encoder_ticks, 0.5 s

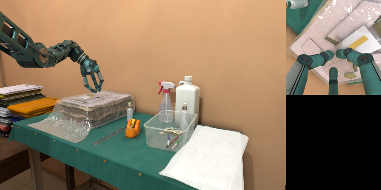R joints -25 53 51 -52 -92 -85, 680 144 159, 32 -9 -94, -28 94 -19, 23, tips 0 -8 153, 12 7 152, -32 19 153. Torso joints 628. Camera -76 -643 351, 81 54 -21, 55 -83 0
1769,2652,2625,1453,998,1079,23,0,-8,153,12,7,152,-32,19,153,628

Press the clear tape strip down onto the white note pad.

1756,2661,2656,1447,964,1054,24,0,-8,153,13,8,152,-32,18,153,628
